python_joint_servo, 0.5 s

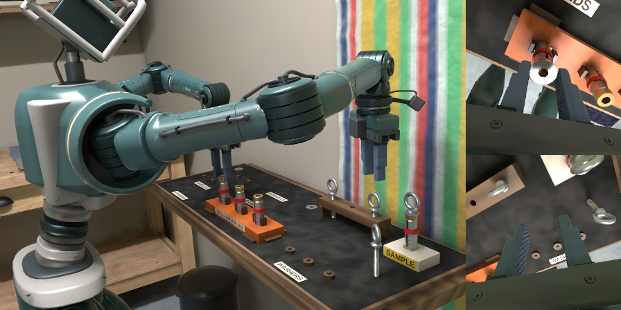R joints 108 54 -101 82 -80 95 -138, 512 -352 188, 0 0 -100, -26 -97 0, 34. L joints 102 27 -99 114 -82 83 -80, 374 57 120, 0 0 -100, 25 -97 0, 29. Torso joints 382. Base. Camera -151 -1025 484, 44 86 -25, 88 -48 -8
right.servo_j([1.891, 0.949, -1.769, 1.429, -1.398, 1.663, -2.408])
right.gripper.move(0.034)
left.servo_j([1.781, 0.471, -1.728, 1.986, -1.425, 1.441, -1.396])
left.gripper.move(0.029)
torso.move(0.382)
base.move(0.000, 0.000, 0.000)

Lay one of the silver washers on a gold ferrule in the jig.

left.servo_j([1.779, 0.472, -1.732, 1.994, -1.439, 1.435, -1.388])
left.gripper.move(0.048)
